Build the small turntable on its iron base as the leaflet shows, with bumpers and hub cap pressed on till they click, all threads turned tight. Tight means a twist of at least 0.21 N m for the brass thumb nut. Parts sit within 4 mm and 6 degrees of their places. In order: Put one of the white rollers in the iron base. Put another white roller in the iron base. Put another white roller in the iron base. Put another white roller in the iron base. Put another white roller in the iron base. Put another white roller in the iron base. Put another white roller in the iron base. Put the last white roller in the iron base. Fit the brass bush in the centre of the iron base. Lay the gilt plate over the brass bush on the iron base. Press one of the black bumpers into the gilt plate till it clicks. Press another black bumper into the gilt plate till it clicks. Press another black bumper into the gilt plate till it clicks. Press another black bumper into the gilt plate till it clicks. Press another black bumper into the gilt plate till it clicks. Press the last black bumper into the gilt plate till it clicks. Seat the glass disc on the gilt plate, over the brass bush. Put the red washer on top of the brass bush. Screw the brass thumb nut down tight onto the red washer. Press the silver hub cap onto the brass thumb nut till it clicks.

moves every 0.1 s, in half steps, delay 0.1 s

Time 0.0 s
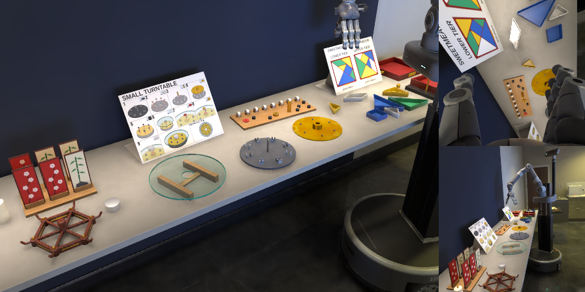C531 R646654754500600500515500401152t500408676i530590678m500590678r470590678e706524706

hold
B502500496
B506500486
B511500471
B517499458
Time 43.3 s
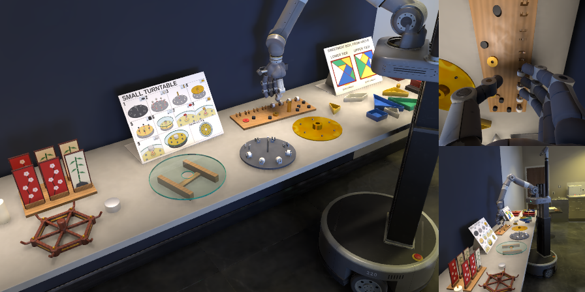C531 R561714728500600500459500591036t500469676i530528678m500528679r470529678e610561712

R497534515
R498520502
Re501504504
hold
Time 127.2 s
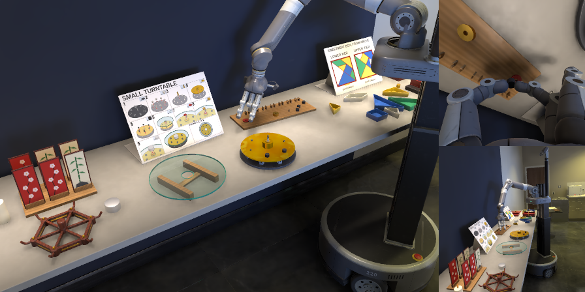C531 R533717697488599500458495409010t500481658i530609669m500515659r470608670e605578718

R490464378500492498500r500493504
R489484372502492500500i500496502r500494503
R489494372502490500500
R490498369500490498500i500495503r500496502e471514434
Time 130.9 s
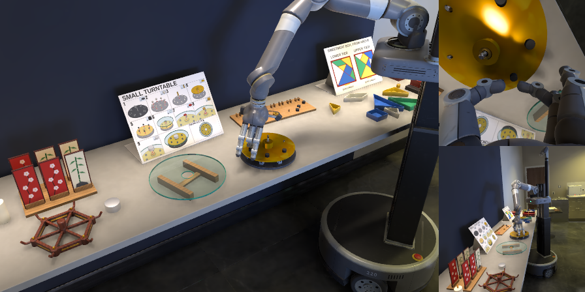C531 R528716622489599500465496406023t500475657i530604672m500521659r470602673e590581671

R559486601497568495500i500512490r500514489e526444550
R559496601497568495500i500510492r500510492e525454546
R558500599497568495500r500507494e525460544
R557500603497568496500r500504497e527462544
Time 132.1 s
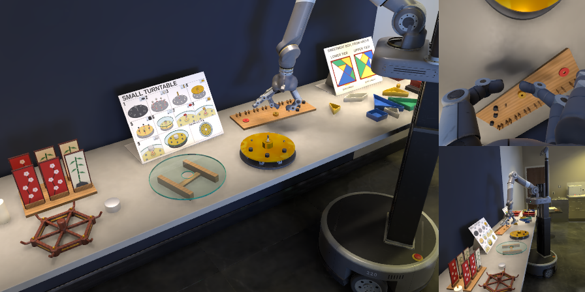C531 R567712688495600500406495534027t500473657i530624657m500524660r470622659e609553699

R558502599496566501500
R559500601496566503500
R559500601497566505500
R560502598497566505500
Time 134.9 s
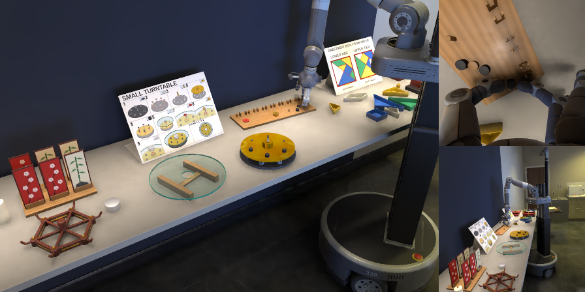C531 R601733743490599506511495599020t500477658i530624657m500520660r470622660e619566729

Rt500503500m500495500
Rt500503500m500495500
Rt500499499m500499499
Rt500506496i500497503m500489494r500501499
Rt500513492i500493506m500479486r500498502
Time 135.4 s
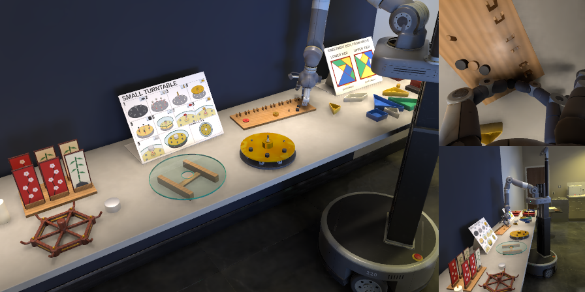C531 R601733743490599506511495599013t500479658i530624657m500516661r470622660e619566729

Rt500518489i500493506m500473481r500494505
R500486500t500516490i500492506m500475483r500492506
R500460500t500518489i500492506m500473482r500492506
R491432487t500519489i500492506m500472482r500494505
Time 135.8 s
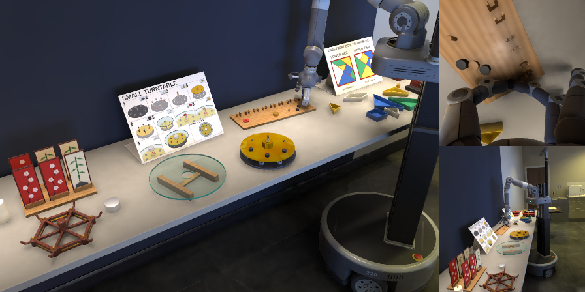C531 R601732743490599506511495599010t500480657i530617663m500514659r470616664e620565729

R479410463500498498500i500492505r500493505
R459414439500496498500i500492505r500495503
R440438414
R429466400500496500500i500493504m500472480r500501499e470472420
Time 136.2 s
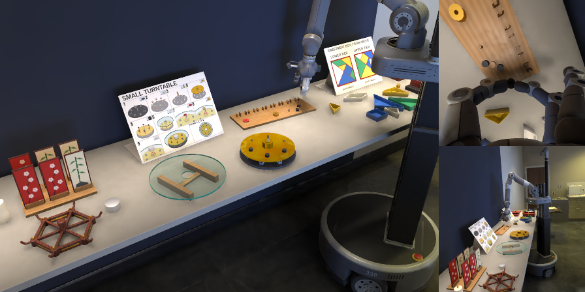C531 R596714736490599506509495599010t500481658i530607670m500514660r470607671e624550719

R426484394500494500500e460490420
R426494392498494500500e455500415
R427498390498494498500i500496502e457506415
R428500392e461510418
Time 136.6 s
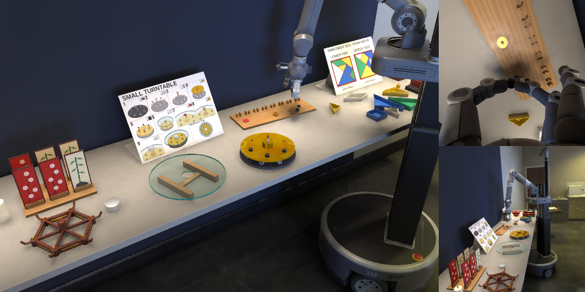C531 R580710714490599505506496600010t500481658i530601674m500514660r470603674e615546700

R426500394500496500500e468512421
R426500394500494502500e472516422
R428500394500494502500e475518425
R428500392500494500500
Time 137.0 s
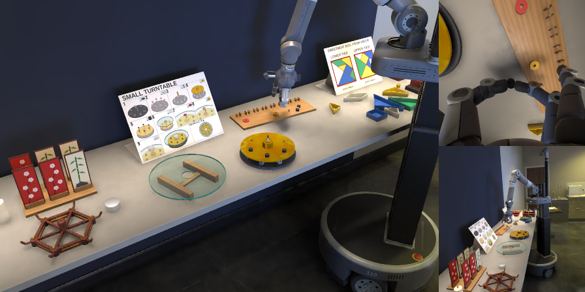C531 R563710690490599505502496600010t500481658i530598675m500514660r470603674e607549682

R428500392500494500500
R428502394
R426502394498496502500
R428504396498494502500
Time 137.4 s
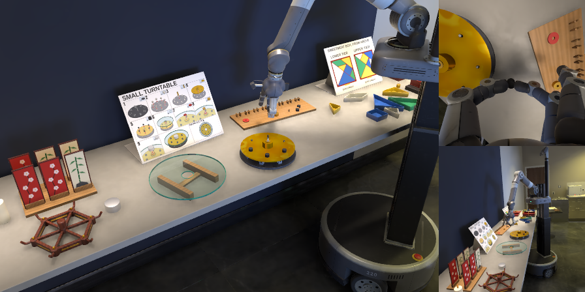C531 R547710666491599505499495600010t500481658i530598675m500514660r470603674e602555666

R431510399500494502500e480546449
R440518412e479552455
R452528430500496500500e480554461
R468534453
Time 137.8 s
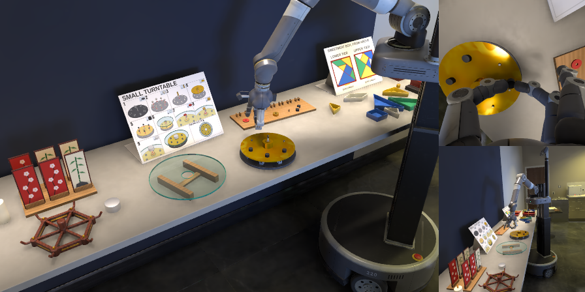C531 R532712644490599504495495600010t500481658i530598675m500514660r470603674e598565654

R486538478
R495528495498500502500
R498512502
hold
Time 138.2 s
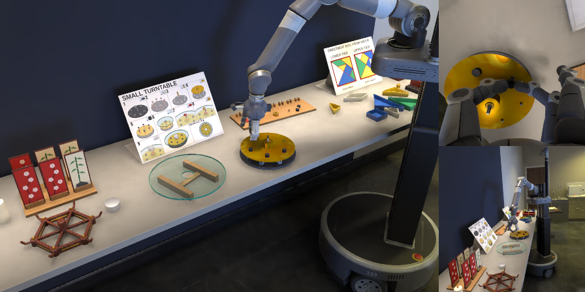C531 R527720638490599504494495600010t500481658i530598675m500514660r470603674e595574650

hold
hold
R503508504500502500500
R504516507500504500500
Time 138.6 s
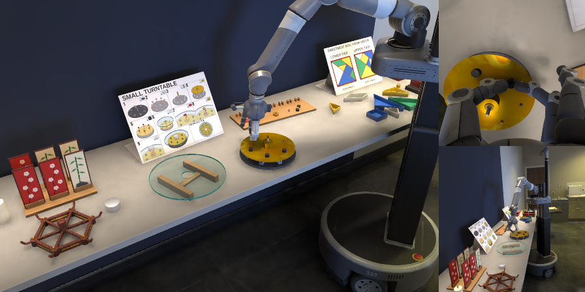C531 R527720638490599504494496600010t500481658i530598675m500514660r470603674e595574650

R501518506498504500500
R500518502
R500518500
R500518498
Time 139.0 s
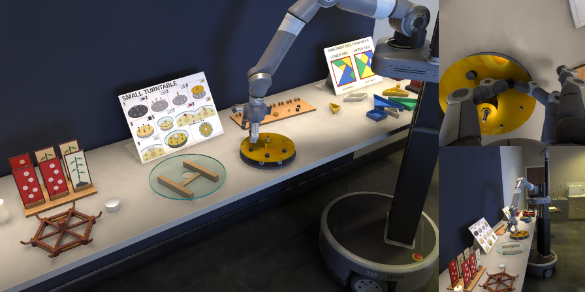C531 R528724639490599503497496600010t500481658i530598675m500514660r470603674e594576651

R500520498
R502526498
R502524498
hold
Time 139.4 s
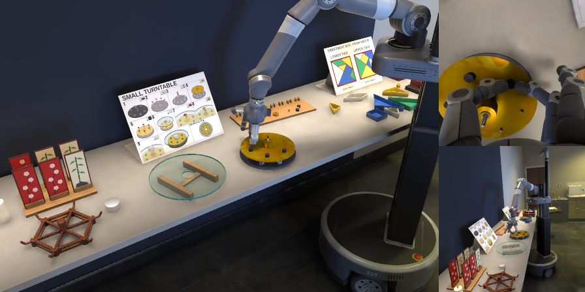C531 R527725639489599503496497600011t500481657i530598675m500515659r470603674e593578650

hold
R502510498t500515491i500499500m500474485
R502502498502498498500t500507497m500488495r500502499
R502500498t500499500i500501500m500499500r500501500
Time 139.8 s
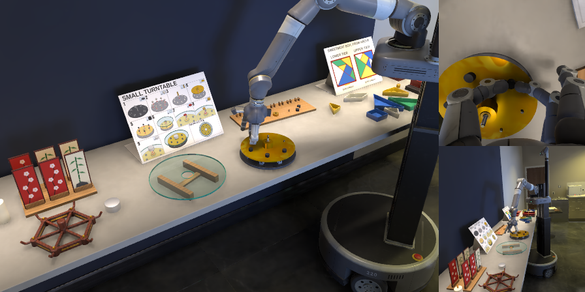C531 R527725639489599503496496600011t500481657i530597675m500515659r470603674e593578650

R502496500500502500500t500498500i500501500m500502500
R502474502t500496500m500503500
R508452511500504500500t500495500m500504500r500499500
R531444543500514498500t500494500i500511494m500507500r500509494
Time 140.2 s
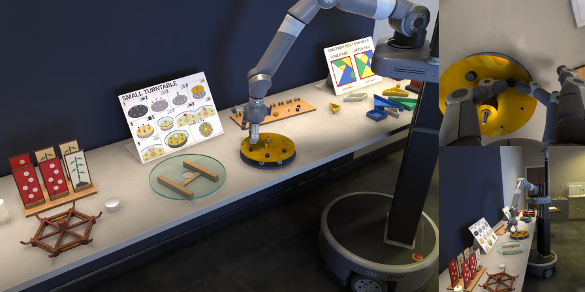C531 R528723639490599504497496600014t500479657i530598675m500517659r470603673e594576650

R558452578499526496500i500518488r500514490
R570470598499534496500i500519487m500505501r500517487
R575486603499536496500t500499501i500515488r500513490e518454547
R577496603499536496500t500499501i500510492r500509493e514464552
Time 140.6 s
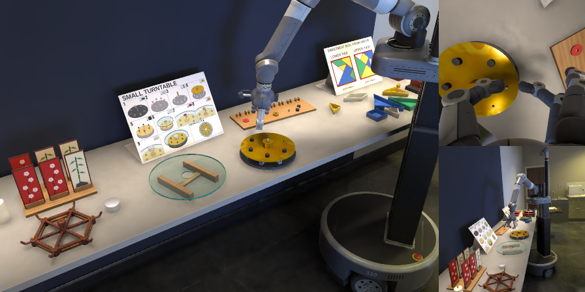C531 R538713653492600505514496599025t500474657i530613666m500523659r470615665e599562656

R576500605499536496500i500506495r500505496e512470553
R576500605499536494500i500504497r500502498e511476555
R575500603499536494500e513478557
R577500603499536496500e515482564
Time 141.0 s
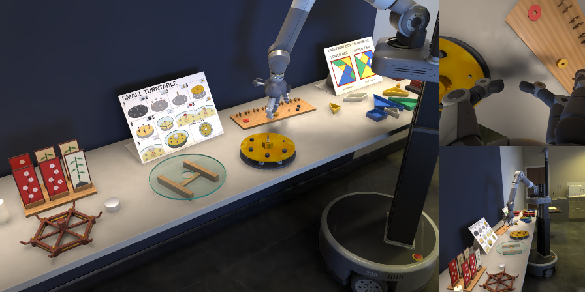C531 R555712676496600505541497591028t500473658i530624658m500524660r470623658e602555668

R575500603499536496500
R576502605497536496500
R575504603497536496500
R573512600499534496500
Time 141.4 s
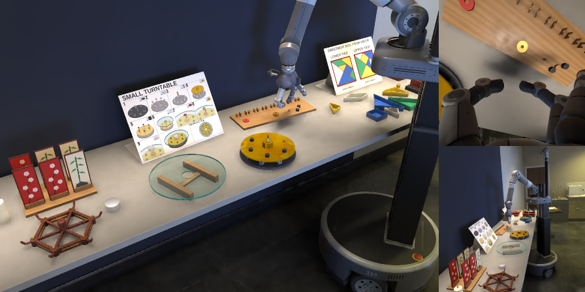C531 R573712699500600505564497576028t500473658i530625657m500524660r470624657e606551684

R567522593499532496500
R553536573497524496500
R539544551498518498500
R522544528
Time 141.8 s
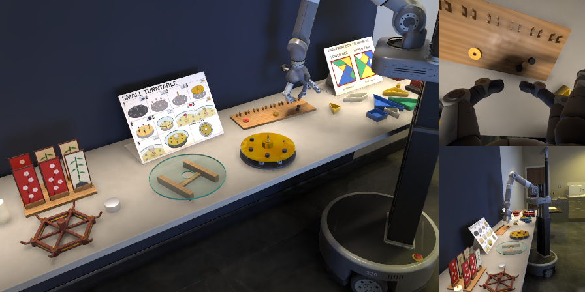C531 R587717718503600502580496560028t500473658i530625657m500524660r470624657e609554700

R506536509
R500522500502500500500
hold
hold
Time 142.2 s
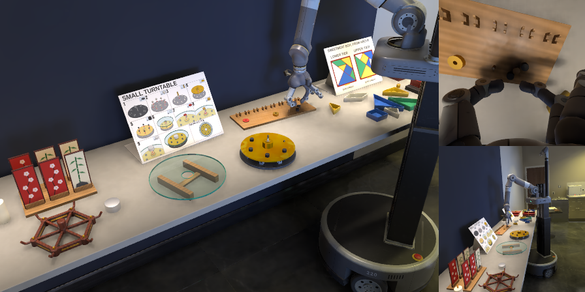C531 R590725722503600502583496556028t500473658i530625657m500524660r470624657e607560705

hold
R500512500
R498526500
R500532500
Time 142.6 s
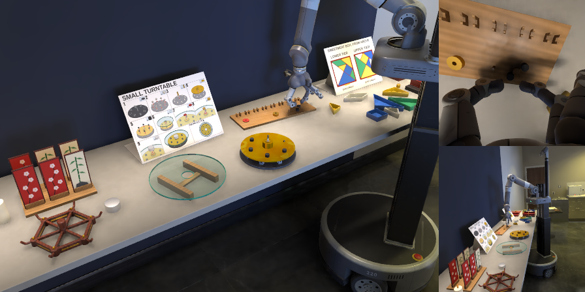C531 R590726722503600502583496556028t500473658i530625657m500524660r470624657e606561705

R498528500
R500520500
R500512500
R500506500
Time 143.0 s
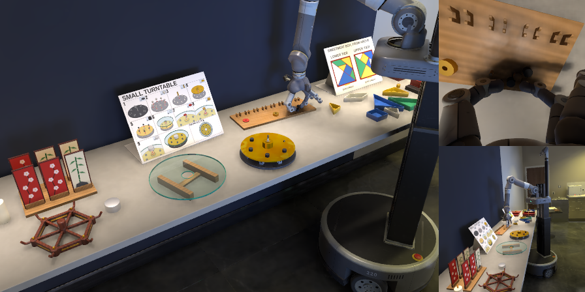C531 R590732722503600502583496556028t500473658i530625657m500524660r470624657e604566706

hold
hold
Rt500505500m500496500
Rm500495500
Rt500505500m500495500
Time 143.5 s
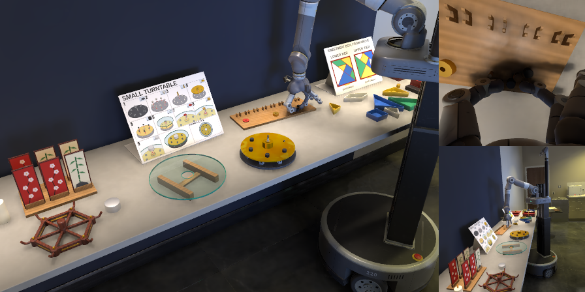C531 R590733722503600502583496556027t500474658i530625657m500524660r470624657e604567707

Rt500504500m500501500
Rm500501499
Rt500503500
R500500500t500503500
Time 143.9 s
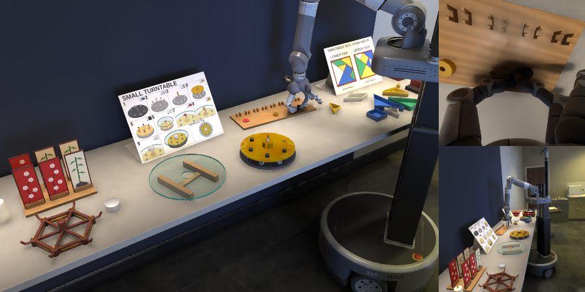C531 R590733722503600502583496556020t500479658i530625657m500523661r470624657e604567707

Rt500504500
hold
Rt500503500
Rt500503500
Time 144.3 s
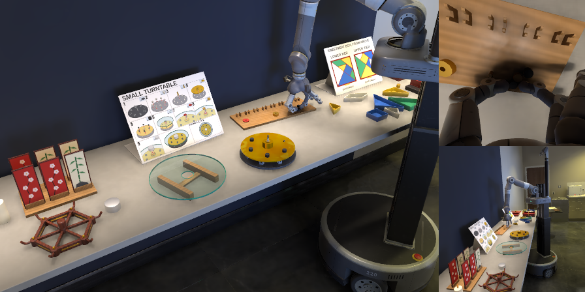C531 R590733722503600502583496556017t500483658i530625657m500523660r470624657e604567707

hold
Rt500503500
Rt500500499i500499501m500496499r500499501
Rt500505496i500495505m500487494r500494505
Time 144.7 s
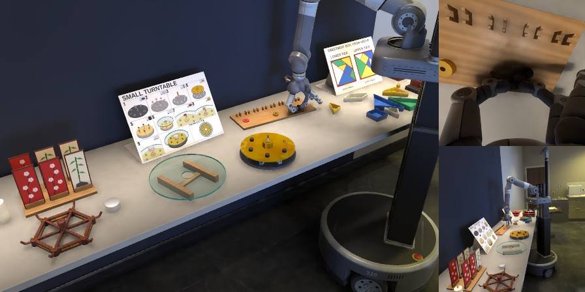C531 R590733722503600502583496556015t500485658i530625657m500523660r470624657e604567707

Rt500506495i500493506m500485493r500493506
R498496500i500492506m500486493r500492506
R498476500i500490507r500492506
R497450496t500508494i500494504m500486493r500492506
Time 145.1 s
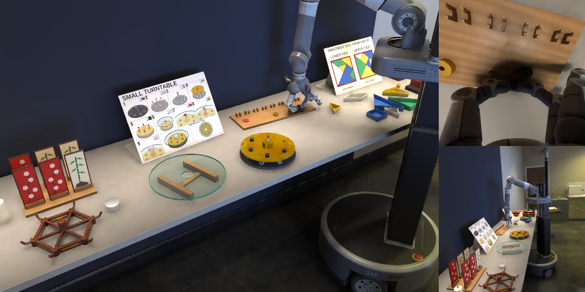C531 R590733722503600502583496556010t500486657i530616664m500520659r470618663e604567707

R495424476500496500500t500506496i500497502m500491496r500492505
R487410454500488500500t500509495m500487495r500492505e533422451
R477424425500482500500t500510494m500484493r500492505
R471448404500476498500t500512493m500481491r500492505
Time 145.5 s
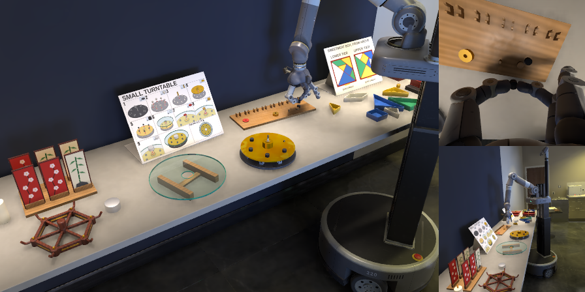C531 R588717717502600503580496559010t500485657i530605672m500519659r470608669e609553700

R466472389500472498500t500514491i500503498m500479488r500492505
R463486385500472498500t500516490m500476486r500494503
R463494385500472498500m500477486
R465498385500472500500t500512492i500501499m500482490r500496502
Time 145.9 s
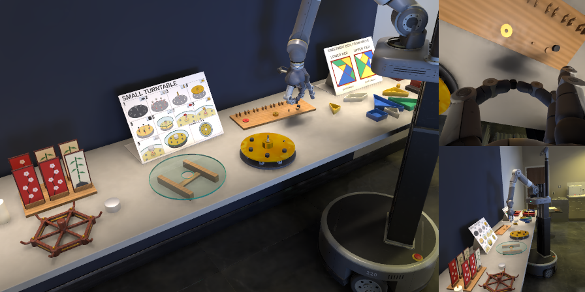C531 R581709694502600503567496574010t500486658i530604673m500519659r470599675e609547681

R463502383498472500500t500509494m500487493r500495502
R463500383498472500500t500508495m500489495
R463502385500472500500i500505497r500498500e497512431
R465504387500472500500
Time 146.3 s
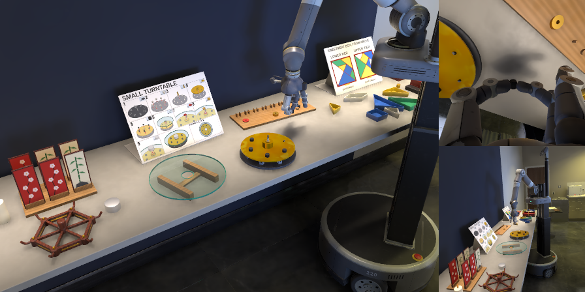C531 R572709668502600503550496587010t500486658i530601675m500519659r470593677e607548663

R466508390498472500500
R468514398498474500500
R476526419500480500500
R482532438500486502500
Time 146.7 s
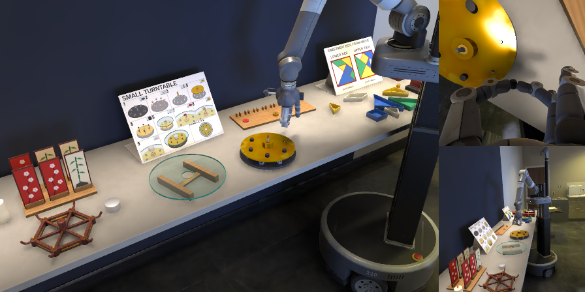C531 R565711644502600504530496595010t500486658i530606672m500519659r470593677e606553649

R489534467498492502500t500509494i500502498m500487493r500501500
R496532489
R500520500t500510493m500484492
Rt500508495i500504498m500489495r500499500
